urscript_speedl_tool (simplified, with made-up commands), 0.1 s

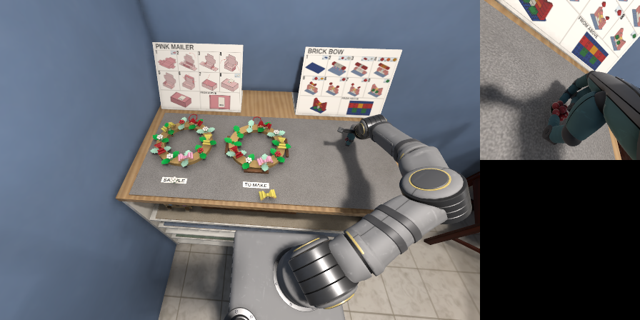R 470 622 546, 0 100 0, 46 0 89, 13, tips 14 21 90, 14 56 91, 5 37 59. Base. Camera 1504, 0 81 58, 100 0 0

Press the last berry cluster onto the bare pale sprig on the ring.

speedl(in_tool([0.222, -0.048, -0.078, -0.01, 0.00, -0.39]), a=5)
rq_move(225)
set_thumb([0.000, 0.000, 0.000])
set_index([0.000, 0.000, 0.000])
set_middle([0.000, 0.000, -0.009])
set_base([0.000, 0.000, 0.00])
